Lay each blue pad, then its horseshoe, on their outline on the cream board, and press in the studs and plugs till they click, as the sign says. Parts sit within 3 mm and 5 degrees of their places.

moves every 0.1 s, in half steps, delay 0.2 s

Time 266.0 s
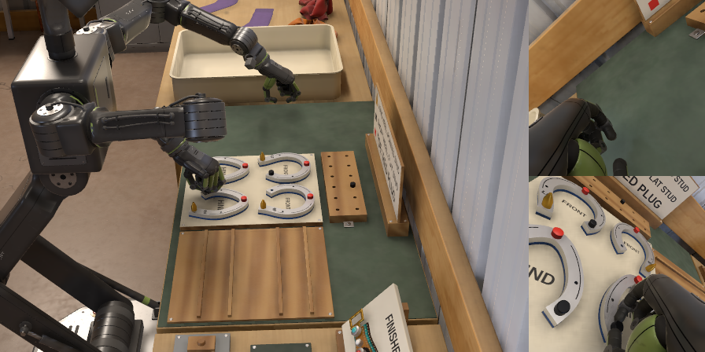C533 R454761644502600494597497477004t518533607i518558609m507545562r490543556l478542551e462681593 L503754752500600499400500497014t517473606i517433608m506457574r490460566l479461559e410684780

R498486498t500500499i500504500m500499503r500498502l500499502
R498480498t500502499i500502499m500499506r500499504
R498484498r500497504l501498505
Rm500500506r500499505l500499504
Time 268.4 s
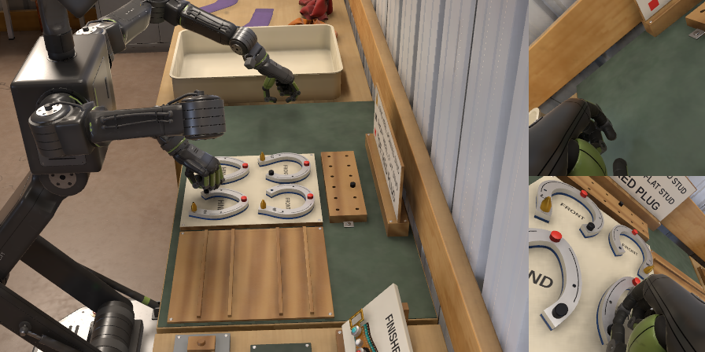C533 R454760644503600495597496477000t517540604i520551606m506543571r490540563l479539557e462680593 L502753752500600499400500497014t517473606i517433608m506457574r490460566l479461559e410685780

R496530496m500500497r500500497l501501498
R498514496i505477483m500500497l501501498
R498494496m500500497r500501497l500501498
R496474496m500500497
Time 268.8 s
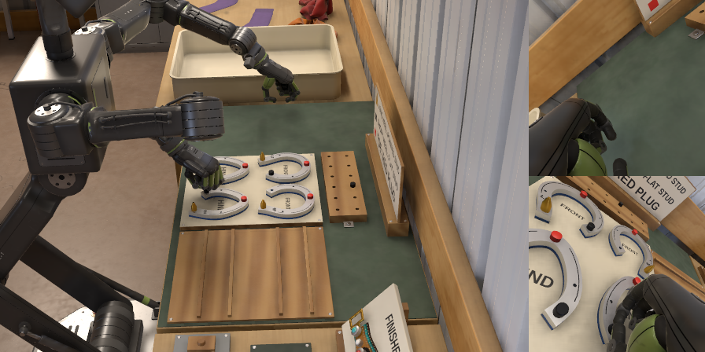C533 R454760644503600495597496477000t517541604i520551605m506544567r490540559l479540554e462680592 L502754752500600499400500497014t517473606i517433608m506457574r490460566l479461559e410685779

R496460498t506525480i506477480m500501498l500501499e496470498
R496468498t505523483i505480483r499501499l500501499
Rt504521485i504482485r499502499
Ri504482486r499501500
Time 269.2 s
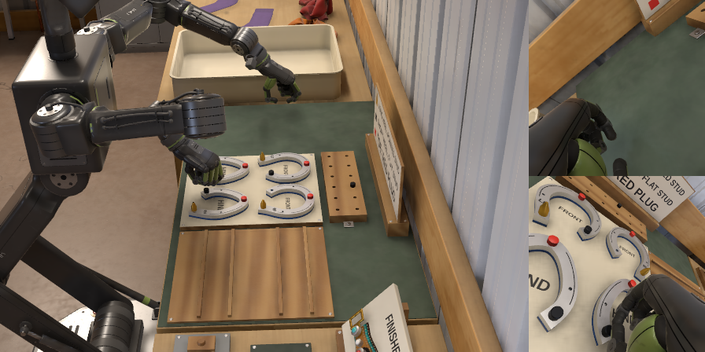C533 R454754644502600494597497477000t517541606i520550607m506544564r490541557l479541552e461676591 L503754752500600499400500497014t517473606i517433608m506457574r490460566l479461559e410685780

Rm500500501l500500501
Rt504520486i504482486r500500501
Rt504519487i504483487
R498494498t503515489i503487489m500501498r500501498l500501498
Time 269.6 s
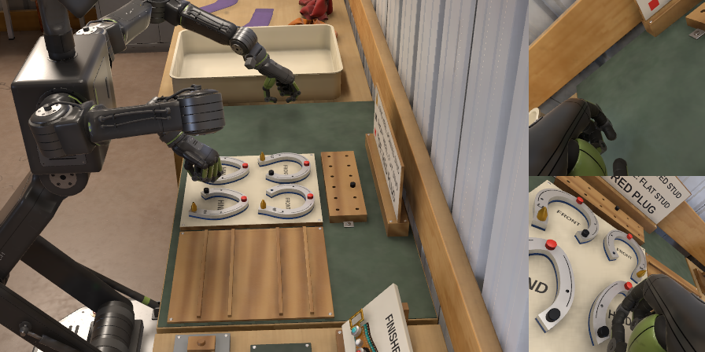C533 R454754644502600494597497477000t517541606i520550608m506544564r490542557l478541552e461676591 L503754752500600499400500497014t517473606i517433608m506457574r490460566l479461559e410685780

R498492500t503512491i503490491
Rt503510492i503491493m500501497
Rt502508493i502493494m500501497r500501498l500501498
Rt502503497i502497498r500501498
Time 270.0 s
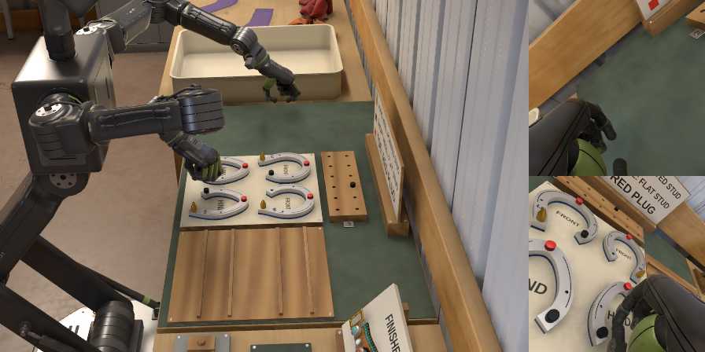C533 R454753644502600494597497477000t516541606i519551607m506545562r490543556l478542550e461675591 L503754752500600499400500497014t517473606i517433608m506457574r490460566l479461559e410685780

Rt501499499i501501500
R504498498i500502501m500499501r500501500l500499501
R524494498500498498500t500495500i499506501m500498504r500498502
R550492501502496498500t500489502i499512502m500496508r500496506l502496505
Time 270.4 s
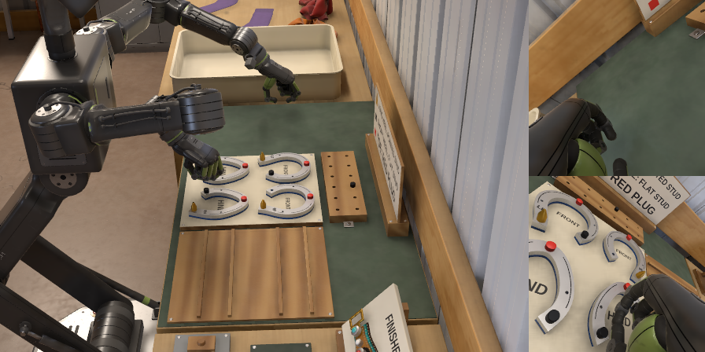C533 R454753644502600494597497477000t517540605i521551607m506546560r490544554l477543549e461675591 L503754752500600499400500497014t517473606i517433608m506457574r490460566l479461559e410685780

R576494501502494500500t500486502i498516501m500497510r500497507l502497509
R592496503502492502500m500500510r500499506l501498508e494488461
R602496504502492500500t500496500i498505500m500501506r500500503e493488471
R604496504502492498500i499501500m500501503r500500502e496498482
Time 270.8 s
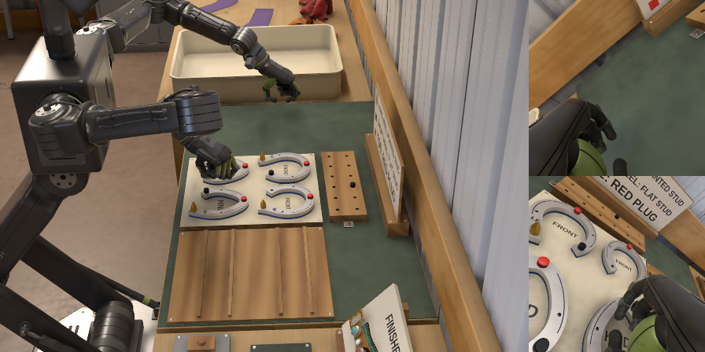C533 R467752645502600495598497480011t517528607i519566608m506542569r490540560l479539556e460673584 L503754752500600499400500497014t517473606i517433608m506457574r490460566l479461559e410684780

R604498504502490500500i500499500r500500502l500500501e498504484
R606496506502490500500r500500502e501506494
R606498504502492500500t500501500r500500502e502510500
R606496504504492498500r500500502e505516511
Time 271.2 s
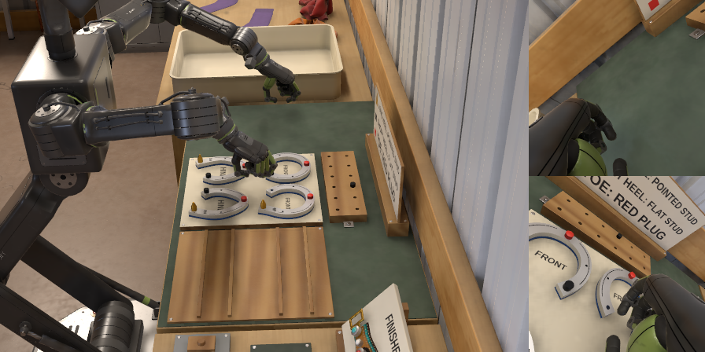C533 R490752646501600496599499487015t517526606i518568608m506543574r490540564l478539559e459673581 L503754752500600499400500497014t517473606i517433608m506457574r490460566l479461559e410685780

R606498504504490498500i499499499e506520517
R606498506502490500500t500501500e507522527
R604498506502492500500e509528535
R604498506502492498500e510532545
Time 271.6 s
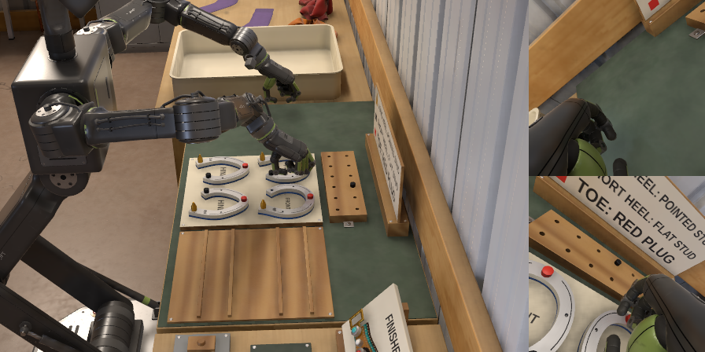C533 R514752647500600498600499494013t517527607i517567608m506543574r490540566l478539559e461677584 L503754752500600499400500497014t517473606i517433608m506457574r490460566l479461559e410685780

R600500506502492498500
R594504507502492500500
R576518505502494500500
R552532505502496498500
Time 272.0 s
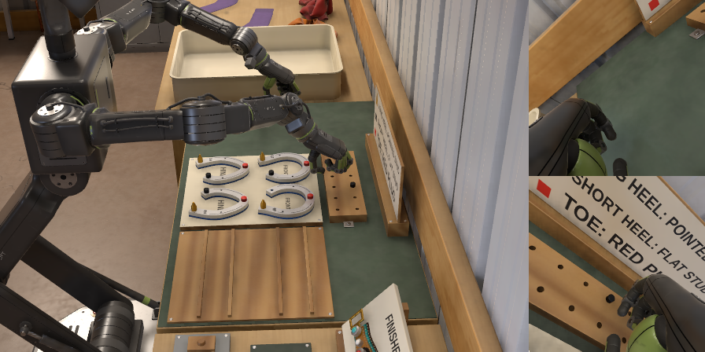C533 R537752649500600499600500500013t517527607i517567608m506543574r490540566l478539559e462685595 L503754752500600499400500497014t517473606i517433608m506457574r490460566l479461559e410684780

R524540502
R504538500
R496522500
hold
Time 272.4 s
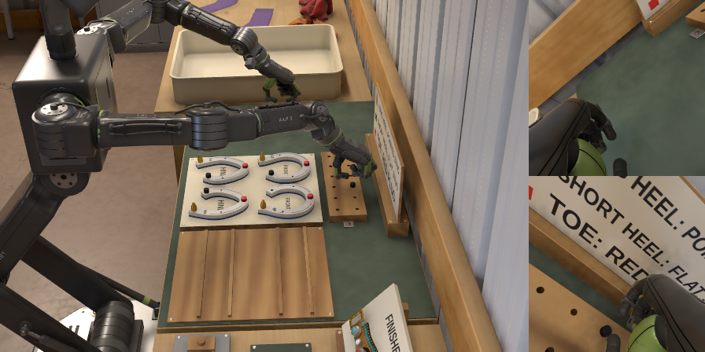C533 R547759650500600500600500503013t517527607i517567608m506543574r490540566l478539559e462694604 L503754752500600499400500497014t517473606i517433608m506457574r490460566l479461559e409684780

hold
hold
R496498500
R496498500
R494498499
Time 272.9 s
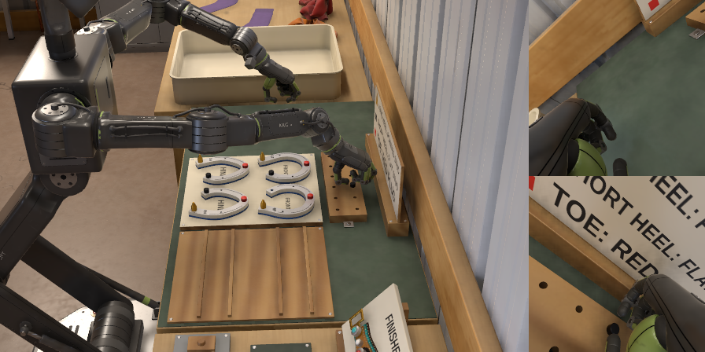C533 R547761650500600500600500502013t517527607i517567608m506543574r490540566l478539559e462694604 L503754752500600499400500497014t517473606i517433608m506457574r490460566l479461559e409684780

R494498499
hold
hold
R496502498t500504500i500495500
R496508498
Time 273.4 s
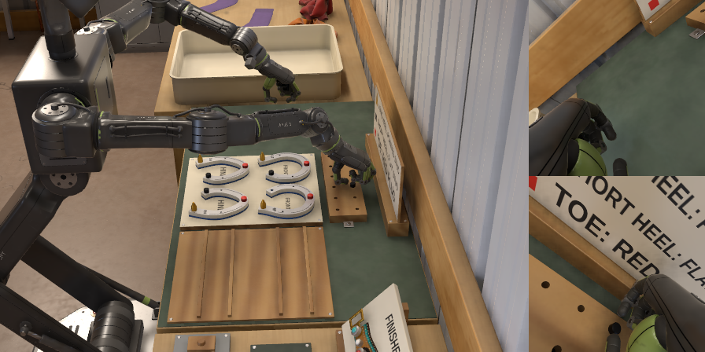C533 R546761650500600500600500502013t517527607i517567608m506543574r490540566l478539559e462694604 L503754752500600499400500497014t517473606i517433608m506457574r490460566l479461559e410684780

Rt500504500i500495500
R498500498i500495500
Rt500502500i500495500
R496498498t500502500i500495500
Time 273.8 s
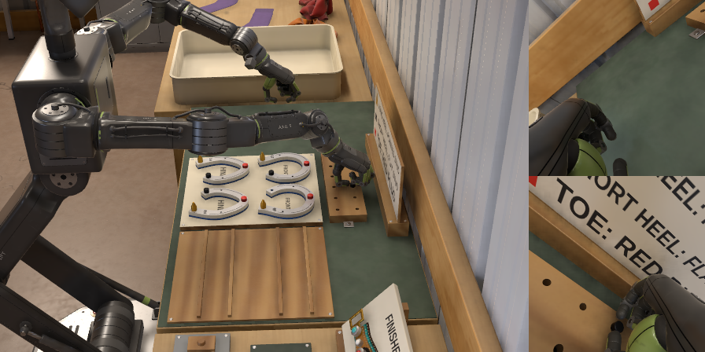C533 R547763650500600500600500502005t517532607i518561608m506543574r490540566l478539559e462695604 L503754752500600499400500497014t517473606i517433608m506457574r490460566l479461559e410684780

Ri500495500
Rt500501499i500498499
Rt501507496i501493496m500500498r500500498l501500498
Rt502513493i503489492m500500497r500500497
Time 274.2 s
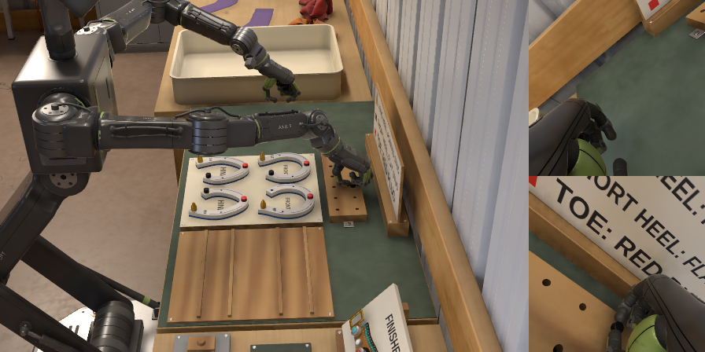C533 R546763650500600500600500502003t517532607i518557609m506543574r490540566l478539559e462695604 L503754752500600499400500497014t517473606i517433608m506457574r490460566l479461559e410684780

R496492498t502514492i503487491m500500497r500500497l501501497
R496486498t501511495i501489494m500500497r500500497
R496470498t502507497i498492496m500500497r500500497l501500498
R490456497m500500497r500500497l500500498
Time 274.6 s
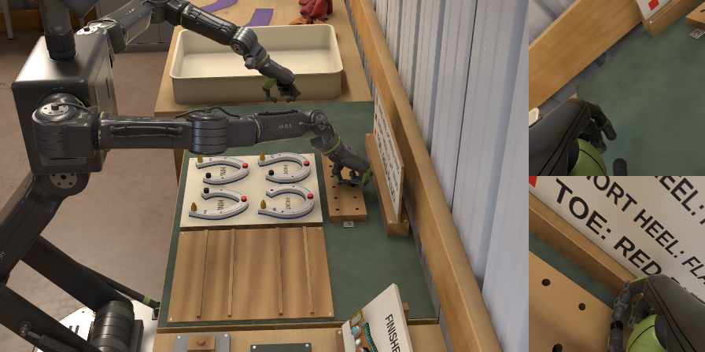C533 R546762650500600500600500503001t517534606i520558608m507543570r490540562l479540556e462694603 L503754752500600499400500497014t517473606i517433608m506457574r490460566l479461559e410684780

R464454494500502500500m500500497r500500497l500500498e506450460
R432462493500504500500m500500497l500500498
R413474489502506500500t501508496i501490495m500500497r500501497l500501498
R401486488502508502500t501510495i501489493m500500497l500501498
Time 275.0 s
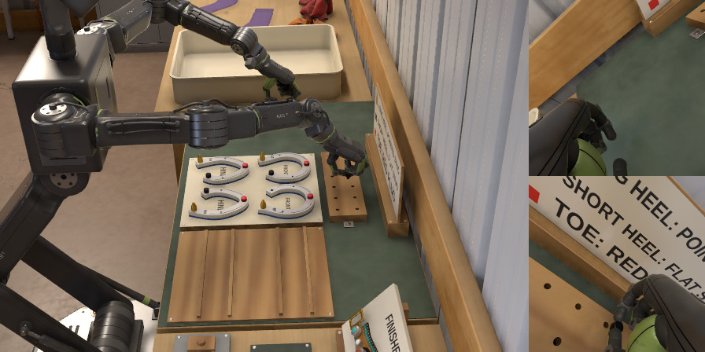C533 R539753650501600500600499501002t518534607i519558609m507543566r490540559l479540554e462685595 L503754752500600499400500497014t517473606i517433608m506457574r490460566l479461559e409684780

R396494490500508502500t502512494i502487492m500501498e491464453
R395498490500508502500t502514493i503486491r500501499l500501499e491468465
R396500490500508502500t502515492i504485490m500501499l500501499e491476469
R396502490500508502500t501517490i504483488m500501499r499501499e492482475
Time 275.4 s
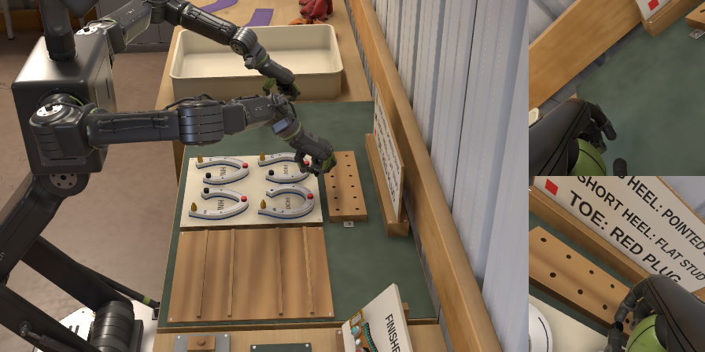C533 R518751648501600500600499495002t519533607i518557609m507544564r490541557l478541552e460676583 L503754752500600499400500497014t517473606i517433608m506457574r490460566l479461559e409685780

R402504490500508502500r499501499 L498496498
R416510492500508502500r500502499
R448522495
R478534498t501516491i503484489r500501500
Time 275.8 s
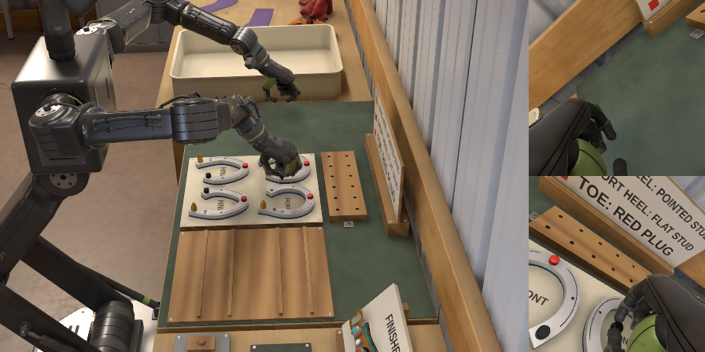C533 R497753646501600500599499489003t518533607i518557609m507545563r490542556l478542551e459674578 L503754752500600499400500497014t517473606i517433608m506457574r490460566l479461559e410685780

R496526500t501514493i503486491
Rt500509495i502490493m500500499r499500499l500500499
R498498498t501507496i501491494
hold
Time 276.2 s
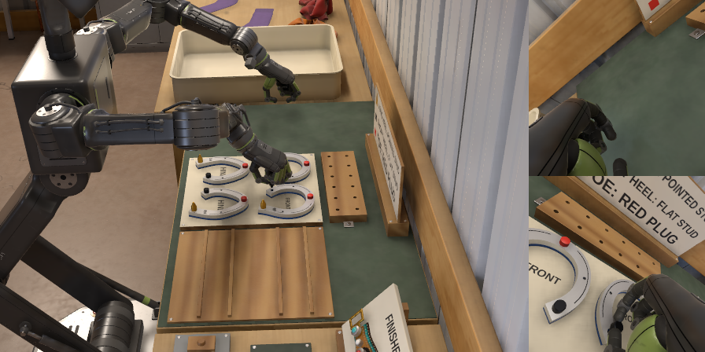C533 R495758646500600500599500489003t518533607i519557609m507545562r490543556l478542551e460677578 L503754752500600499400500497014t517473606i517433608m506457574r490460566l479461559e410685780

Rm500500501
hold
R500498498
R500498496
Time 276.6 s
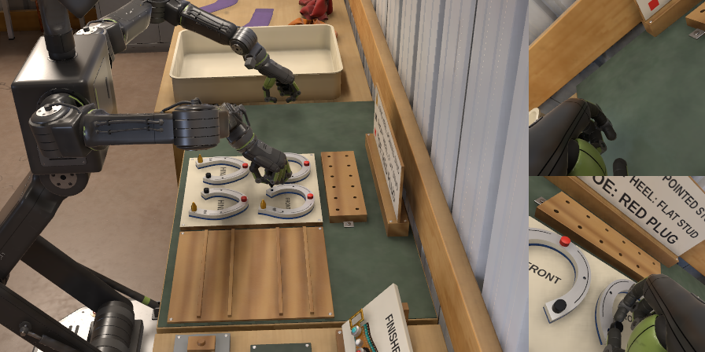C533 R495757646500600500599500489003t519533607i519557608m507545563r489543555l478542550e460677578 L503754752500600499400500497014t517473606i517433608m506457574r490460566l479461559e410685780

R500498496
hold
hold
R498502498
R496506496
